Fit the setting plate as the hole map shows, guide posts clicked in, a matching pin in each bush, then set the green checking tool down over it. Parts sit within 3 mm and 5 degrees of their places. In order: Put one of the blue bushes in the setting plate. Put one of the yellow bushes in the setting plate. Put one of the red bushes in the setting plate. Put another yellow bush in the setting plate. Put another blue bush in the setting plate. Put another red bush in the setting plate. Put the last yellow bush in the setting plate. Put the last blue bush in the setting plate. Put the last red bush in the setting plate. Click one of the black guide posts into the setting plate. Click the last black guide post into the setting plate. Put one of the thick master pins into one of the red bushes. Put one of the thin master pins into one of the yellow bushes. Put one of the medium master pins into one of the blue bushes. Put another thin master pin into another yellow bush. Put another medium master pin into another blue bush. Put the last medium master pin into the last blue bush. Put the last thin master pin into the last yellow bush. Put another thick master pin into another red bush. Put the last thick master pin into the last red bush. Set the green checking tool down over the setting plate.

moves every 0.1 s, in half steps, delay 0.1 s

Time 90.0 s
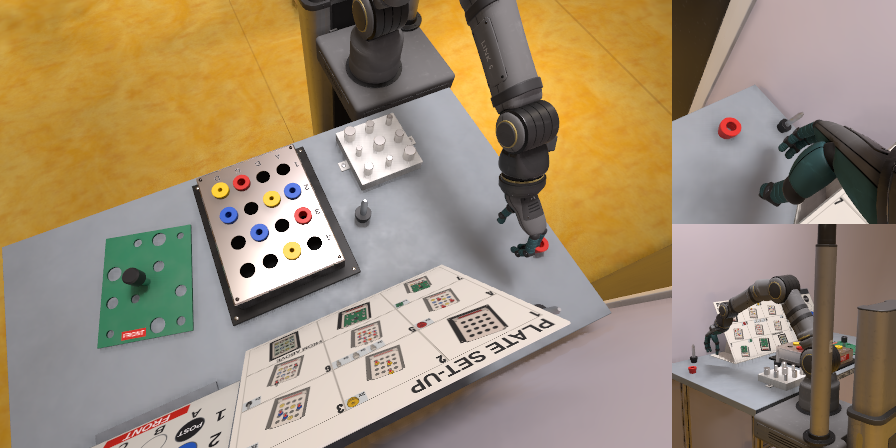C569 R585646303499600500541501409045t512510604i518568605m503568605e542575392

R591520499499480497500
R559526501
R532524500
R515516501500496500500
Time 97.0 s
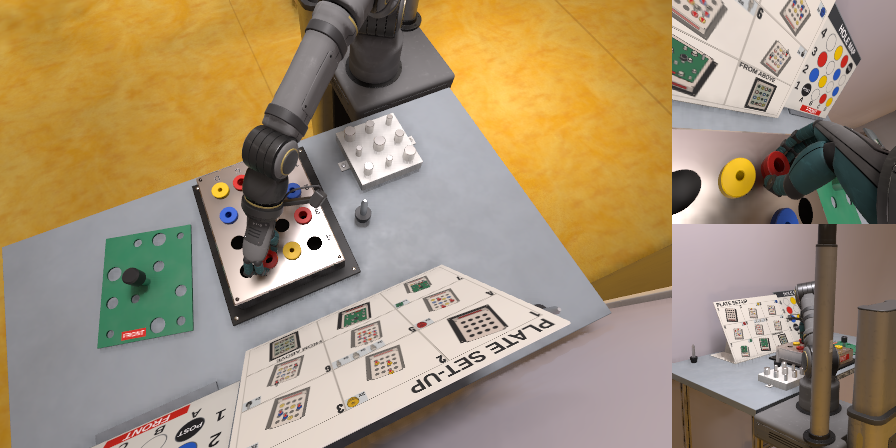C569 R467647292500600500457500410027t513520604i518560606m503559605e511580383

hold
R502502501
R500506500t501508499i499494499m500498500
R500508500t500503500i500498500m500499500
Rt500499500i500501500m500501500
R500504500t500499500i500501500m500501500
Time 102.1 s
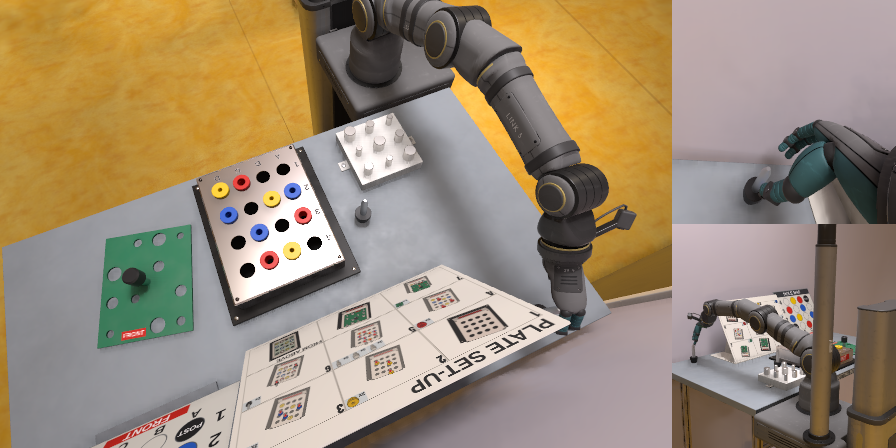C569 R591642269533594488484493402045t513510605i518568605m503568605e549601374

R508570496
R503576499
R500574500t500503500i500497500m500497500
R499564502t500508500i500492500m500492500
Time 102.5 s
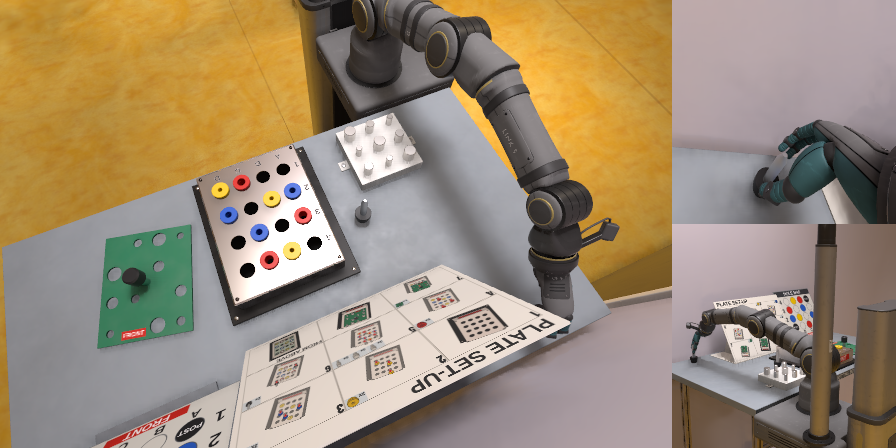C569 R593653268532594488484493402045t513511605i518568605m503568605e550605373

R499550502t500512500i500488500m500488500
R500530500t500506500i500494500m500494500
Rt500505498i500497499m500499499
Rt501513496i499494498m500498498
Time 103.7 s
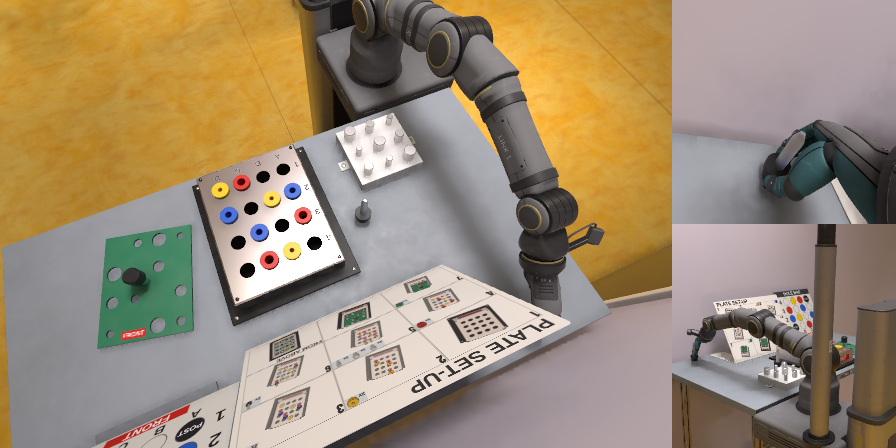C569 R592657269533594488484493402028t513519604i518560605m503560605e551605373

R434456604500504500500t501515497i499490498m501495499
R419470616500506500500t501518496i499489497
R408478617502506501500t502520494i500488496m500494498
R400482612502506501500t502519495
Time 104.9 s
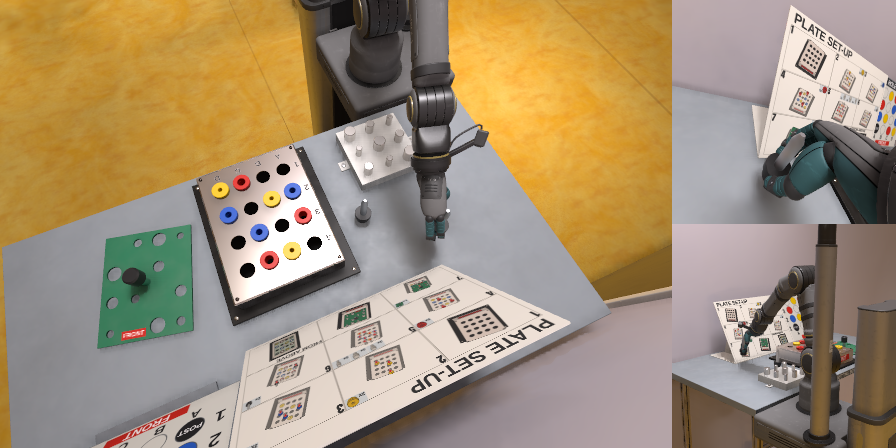C569 R541645308531594484473493404028t512519604i518560605m503560605e525564408

R351482484500508500500
R353482474500508500500
R353482466500508500500
R355482462500508500500
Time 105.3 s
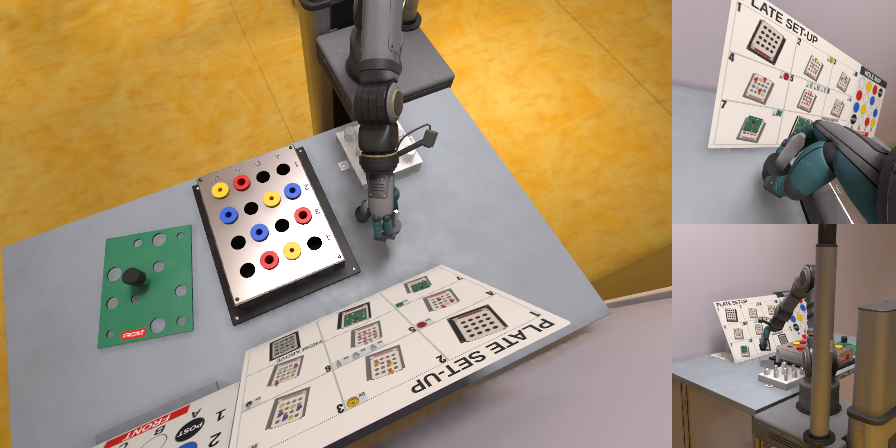C569 R521643306531594483469493405028t512519604i518560605m503560605e518564408

R356484456499508502500
R355484454499510502500
R358484453499508502500
R358484453500508500500t503519495
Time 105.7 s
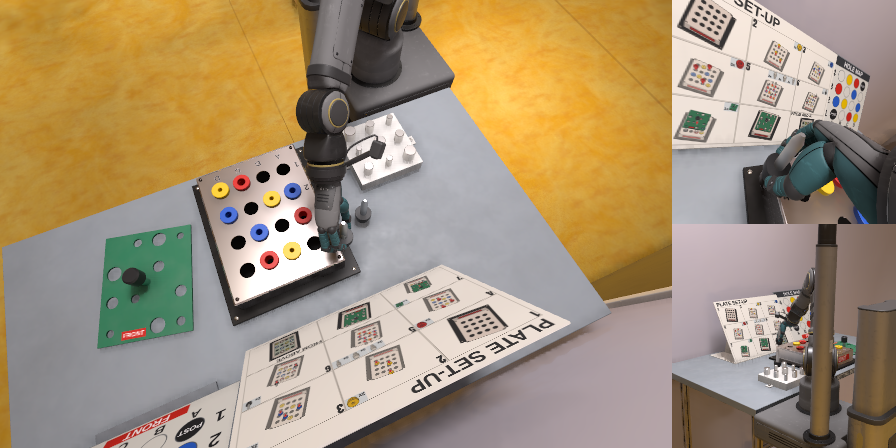C569 R499641299530594482465493407028t512519604i518560605m503560605e511567403

R358482453500508500500
R359484455500508500500
R360484460499508502500
R370488465497508501500
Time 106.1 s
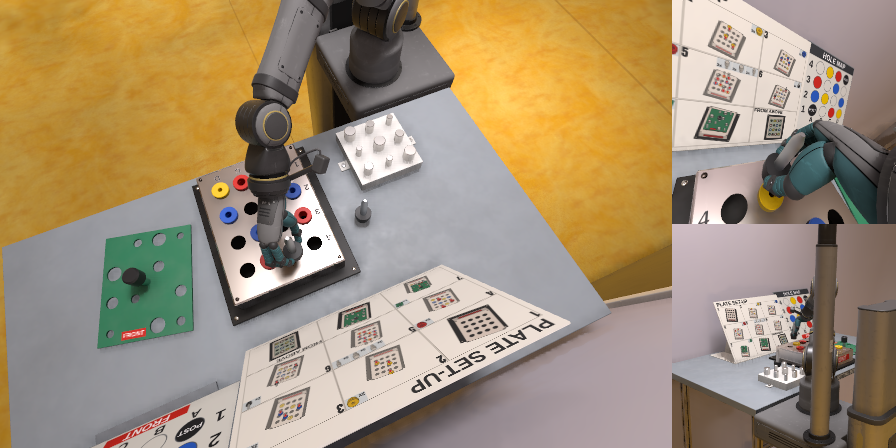C569 R476638292529594481461494408028t513519604i518560605m503560605e502573395

R387494473497508501500
R411504481
R442514489500504500500
R466516495
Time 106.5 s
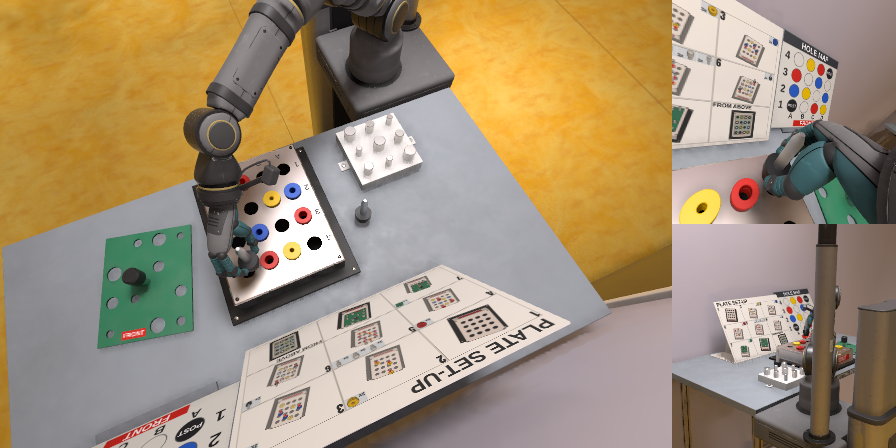C569 R459637288528594480458493409028t513519604i518560605m503560605e494582389

R486512497
R494506498
hold
hold
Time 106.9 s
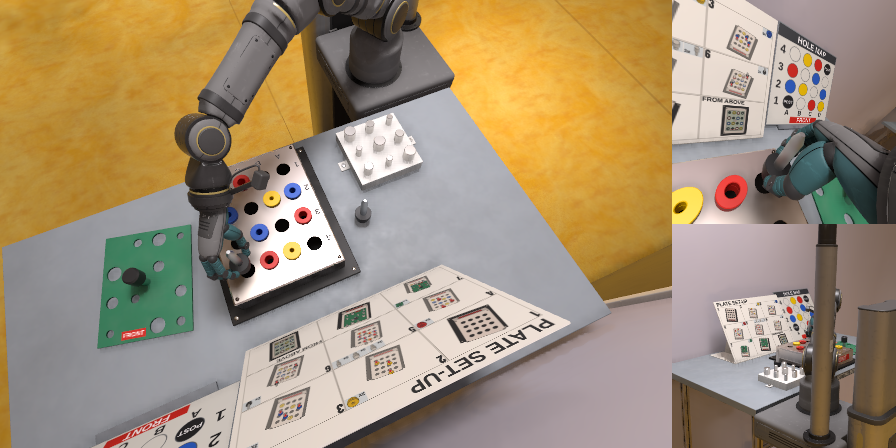C569 R456639288528594480457493410028t513519604i518560605m503560605e492585387

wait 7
R502498501
hold
hold
hold
R503512499504500501500
R503524497508500503500
R505530497509500503500
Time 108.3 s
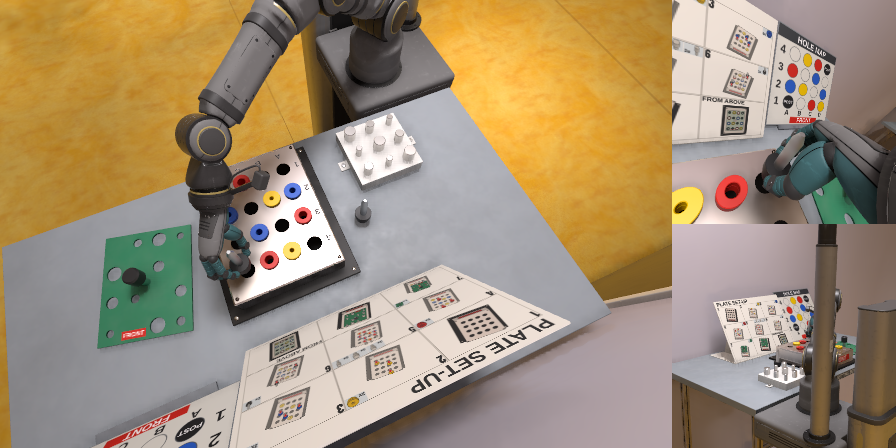C569 R456640288528594480457494410028t513519604i518560605m503560605e492585387

R503528497509500503500
R503524499
R503520499
R500514500
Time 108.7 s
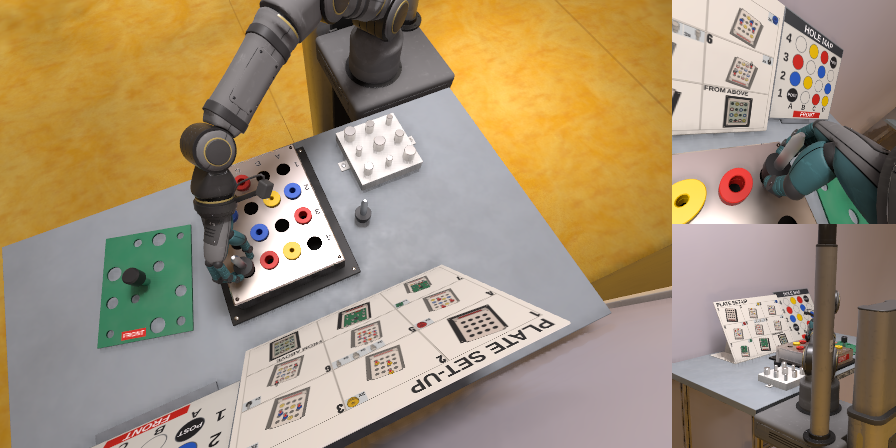C569 R456644287527595485458497410028t513519604i518560605m503560605e492587385

hold
R500504500
hold
hold
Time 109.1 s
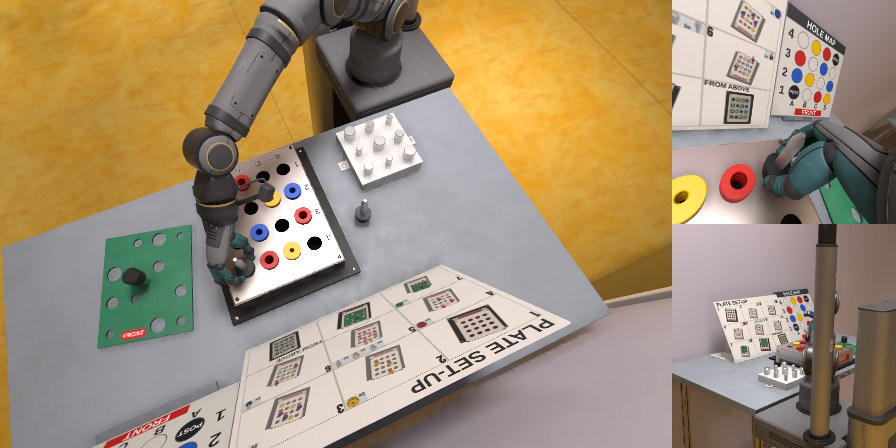C569 R456646287527595485458498410028t513519604i518560605m503560605e492588385

hold
R500506500
R500516500
R500522500
R502524501
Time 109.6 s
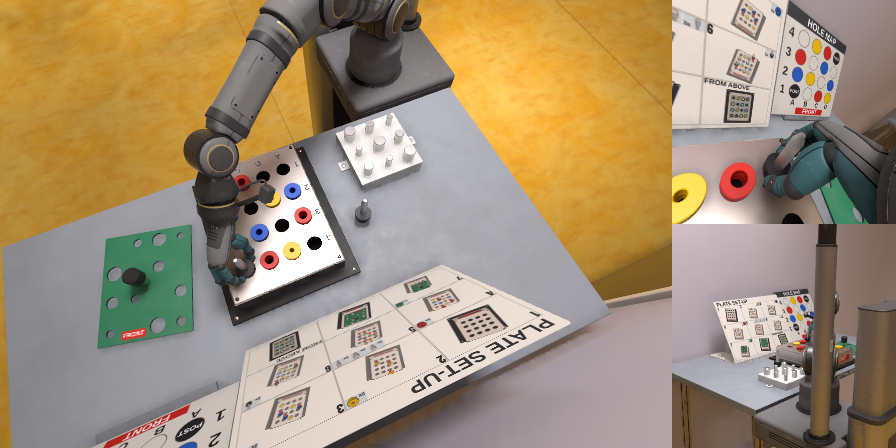C569 R456648287527595485457498410028t513519604i518560605m503560605e492588385

R502518501
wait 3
R502520501
R502526501
hold
hold
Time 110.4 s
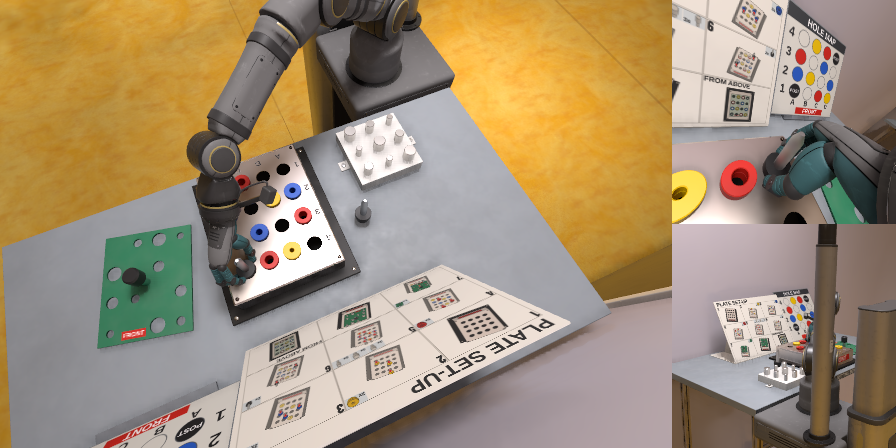C569 R456648287526595484457496410028t514519604i518560605m504560604e492588385

hold
R503514499t500515496i499491498m500496499
R503504499t500505499i500497499m500498500
R503502499t500499500i500501500m500501500
Rt500498500i500501500
Rt500498500i500502500m500502500
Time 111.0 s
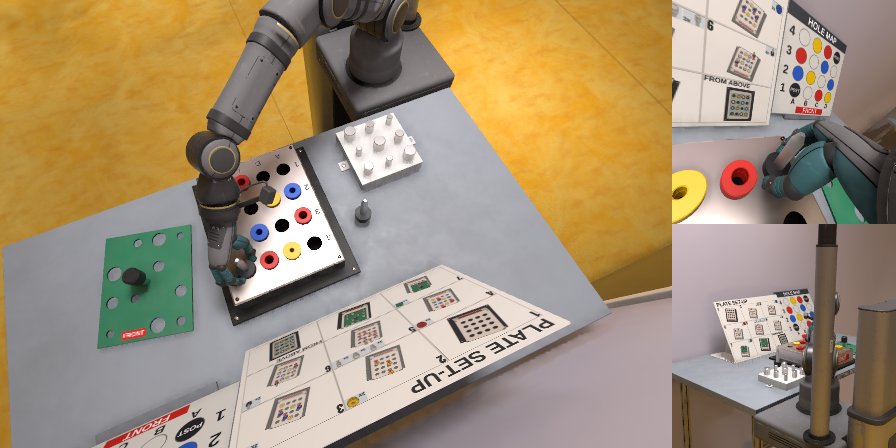C569 R456648287526595485457497410031t514517604i518561605m504560604e492588385

Rt500498500i500502500m500503501
Rt500494500i500505500m500507501
Rt499493500m500509501
Rt499495500m499510502
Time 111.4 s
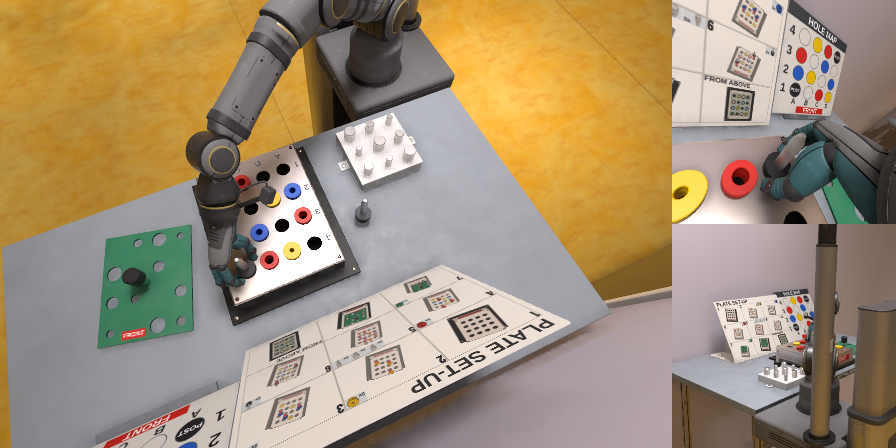C569 R456648287527595485457497410038t514514604i518565605m504563604e492588385

R501492498t499498500m499509502
R501480498t499502500i499500500m499506502
R501472498503500503500t500508500i499494500m500495501
R503472499505500510500t500512500i500489500m500488500
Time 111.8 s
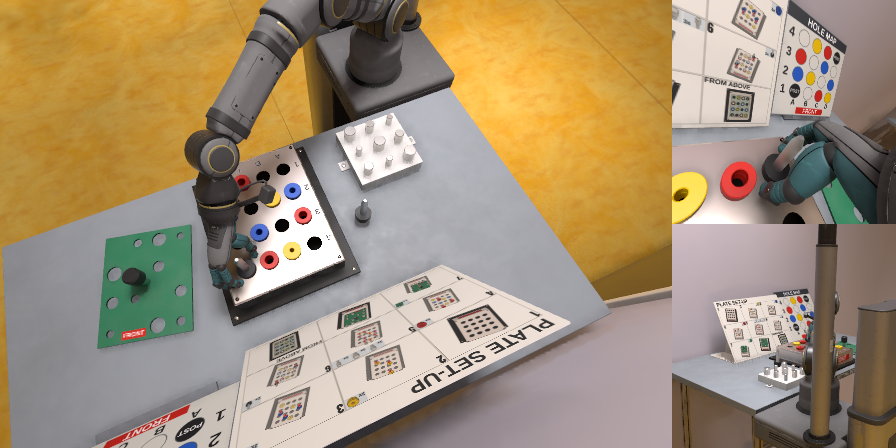C569 R456647287527595485457498410045t513511604i518567605m503572606e492588385

R504480499510500520500t500505500i500493500m500488499
R505488497517502531500t500504500i500496500m500494499
R505494497520502534500t500503500i500498500m500494500
R505496497518502534500t500502500m500499500
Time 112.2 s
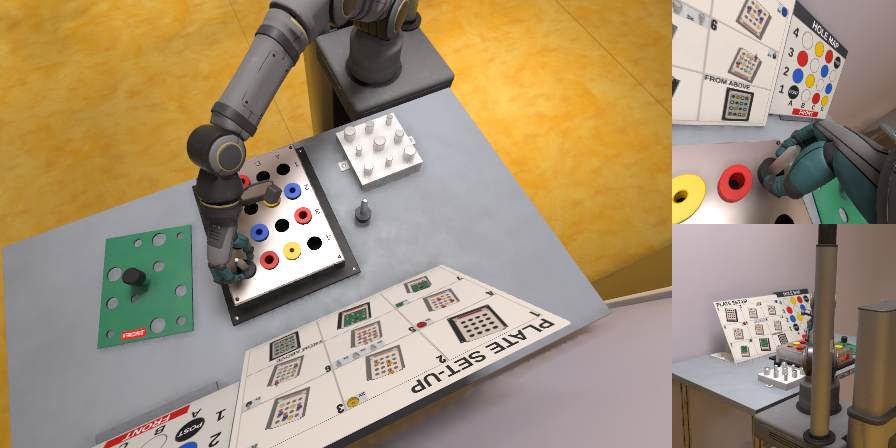C569 R456644287516598491457499410027t513519604i518558605m503560605e496586384

R505496497515500526500t501509498i500493499m500497499
R503498499510500520500t500501500i500499500m500499500
R503498499506500513500t500508498i500496499m500496499
R503500499504500508500t499497501i500503501m500499501
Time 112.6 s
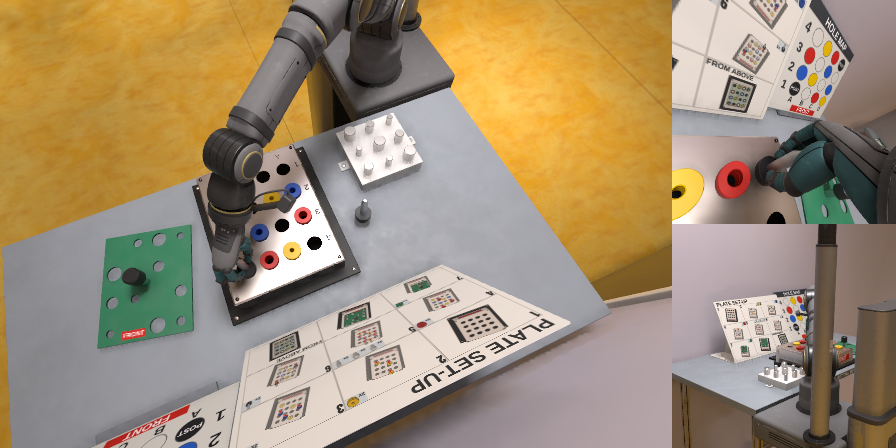C569 R456644287502600499457500410018t513525604i518554605m503557605e501586381

hold
Rt500496501
Ri500501500
hold
R500500500
R500508500
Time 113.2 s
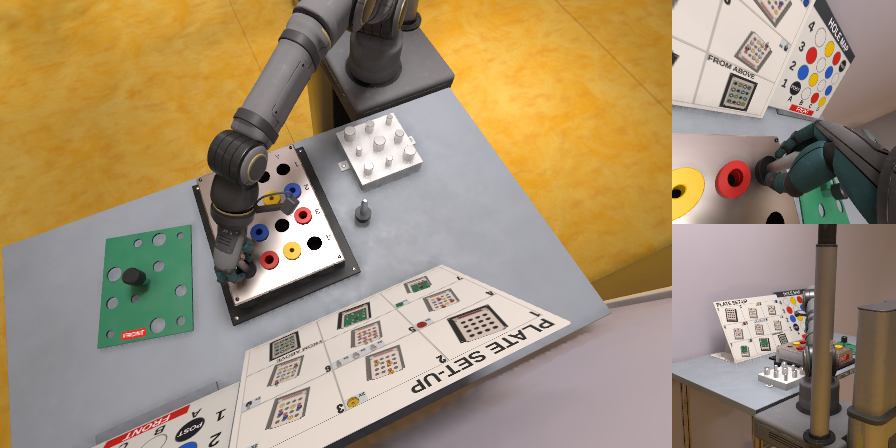C569 R457644287500600500457500410021t513523604i518556605m503556606e502586380

R500514500
R500520500
R500522500
hold
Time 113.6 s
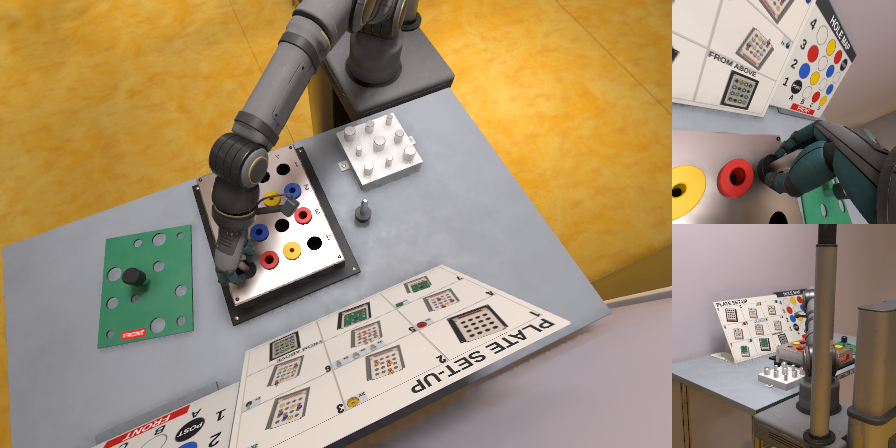C569 R456646287500600500457500410021t513523604i518556605m503556605e502587380

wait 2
R502510501
R502498501m500501501
R502482501
R500464500
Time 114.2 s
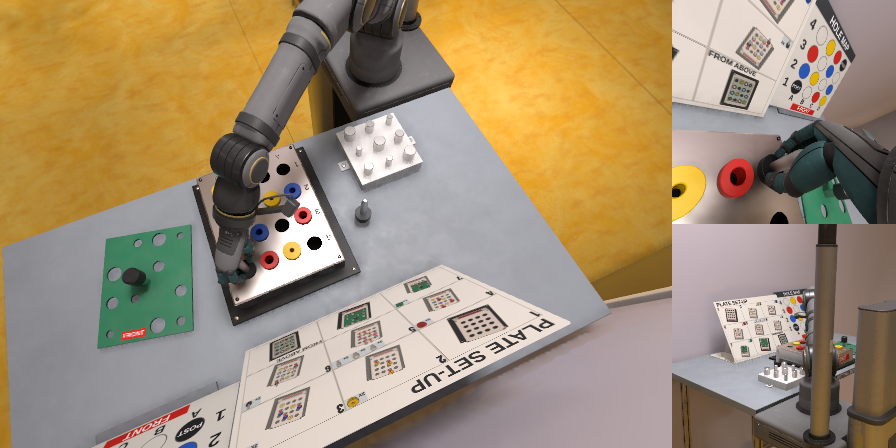C569 R456646287499600499457499410021t513522604i518556605m503556605e502587380

R500448500
R500440500
R504438499
R521430501500496500500m500499500
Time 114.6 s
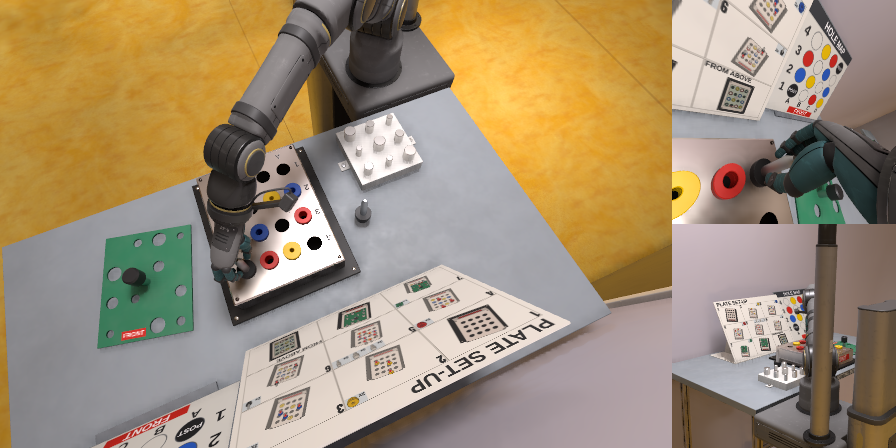C569 R456640287500600500457500410021t513522604i518556605m503557606e502586381

R545428504500492500500t500497500i500503500m500502500
R582442508500484500500t500492500i500508500m500508500
R612464512500478500500t500488500i500512500m500512500
R635486513500474500500
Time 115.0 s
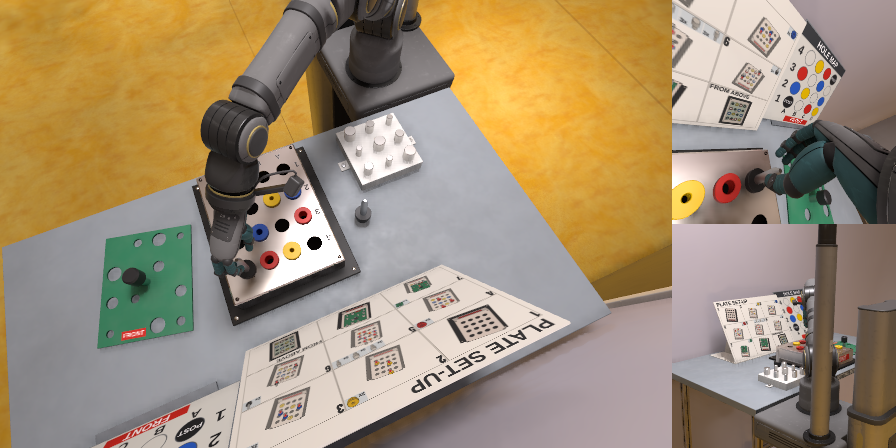C569 R462629288500600499460499408027t513520604i518559605m503559606e505582383

R643496514500474500500
R645500514503474499500
R642500516503472499500
R642500516503472499500
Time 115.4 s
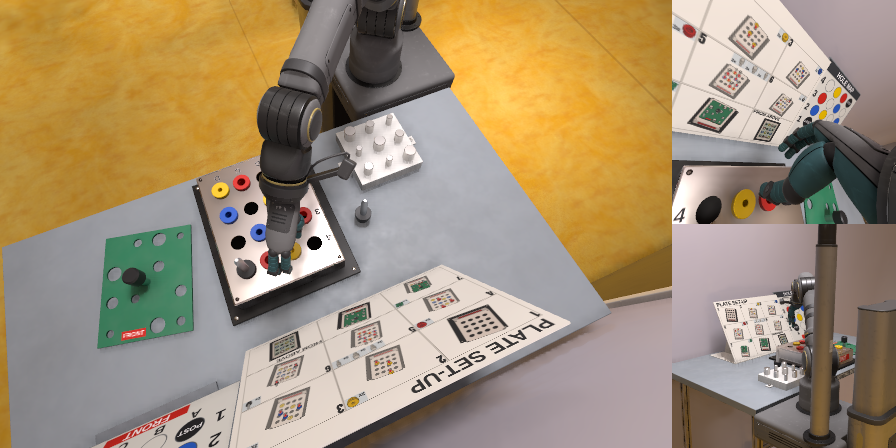C569 R483627289500600499473499404045t513511604i518568605m503568606e513574390

R645500514500472500500
R645500514500472500500
R645500514500472500500
R641500513500474500500
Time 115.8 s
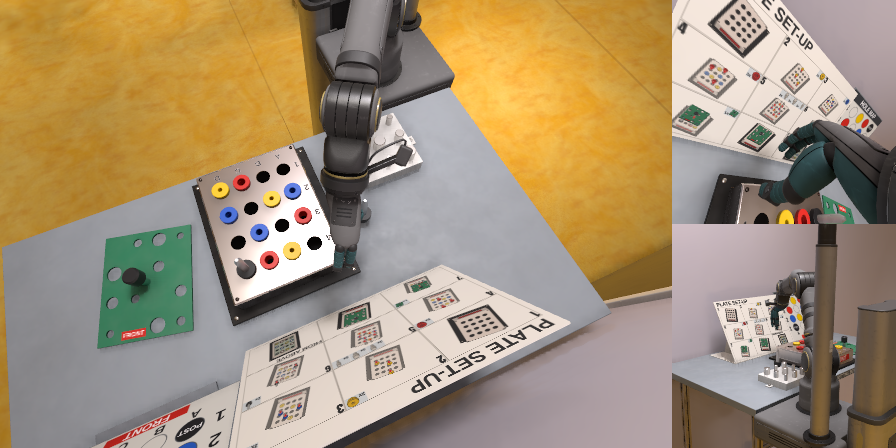C569 R506627292500600500488499401046t513510604i518569605m503569606e519570395

R635502513501474498500
R618506512501478498500
R597512511501482498500
R567518508500488500500
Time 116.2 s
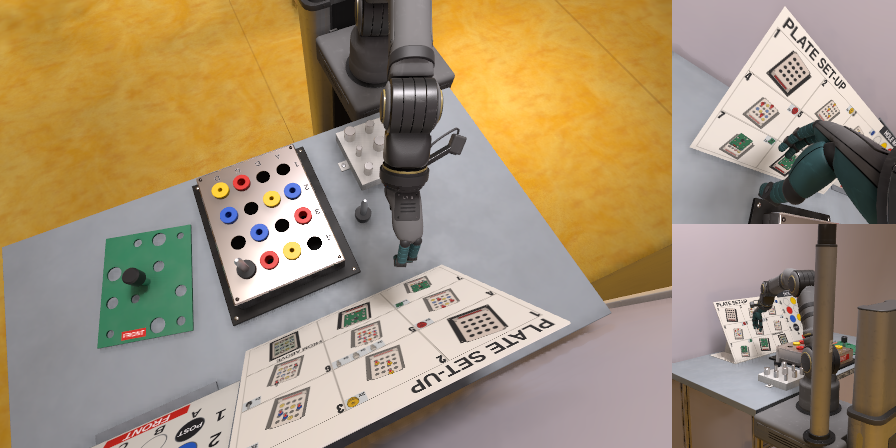C569 R527628294500600499502499400046t513510604i518569605m503569606e523568397

R541522503500492500500
R519518500
hold
hold
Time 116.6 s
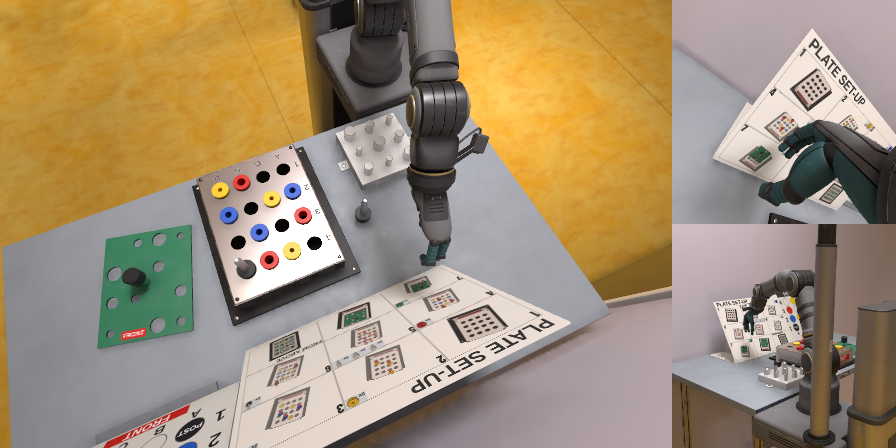C569 R536631294500600499508499400046t513510604i518569605m503569606e525568397

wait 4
R498500499
hold
hold
B499499500
B496493500
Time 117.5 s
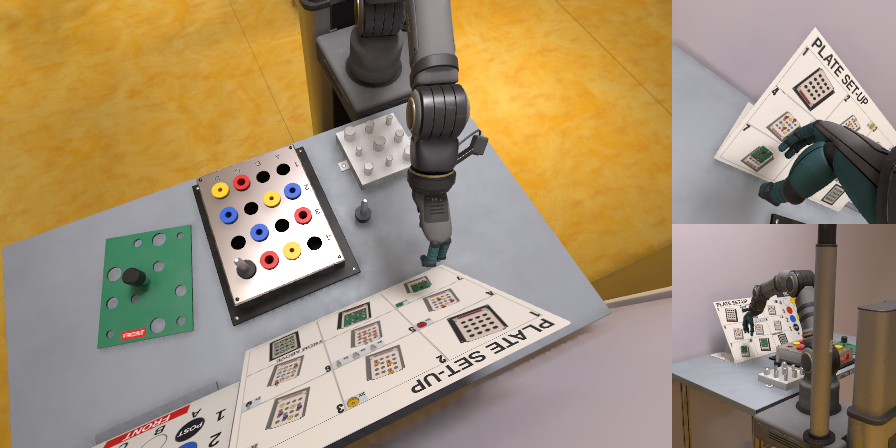C569 R536631294500600499508499400046t513510604i518569605m503569606e525569397

B490485500
B484476500
B478469500
B473462500
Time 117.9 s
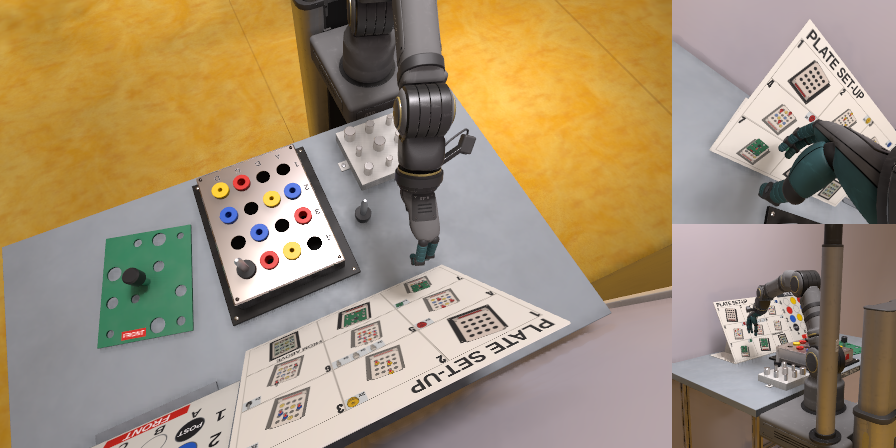C569 R530632295500600500508500400046t513510604i518569605m503569606e519569398

B469456500
B465450499
B462446499
B460443500
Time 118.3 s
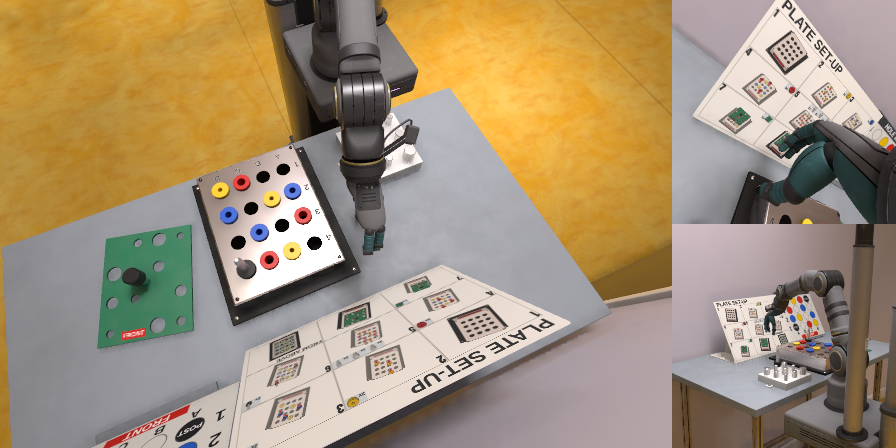C569 R509631300500600500508500400046t513510604i518569605m503569606e498569403

B459441500
B458440500
B458440500
B459442500
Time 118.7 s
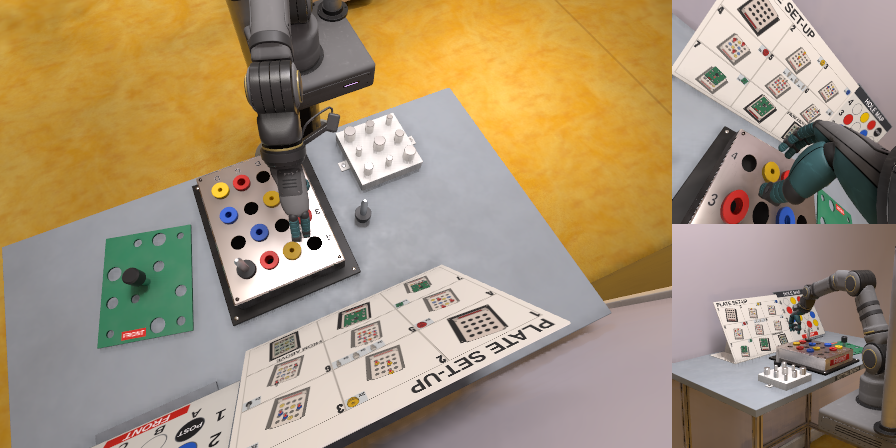C569 R480631306500600500508500400046t513510604i518569605m503569606e470569409

B462445500
B464449500
B468453499
B472459499
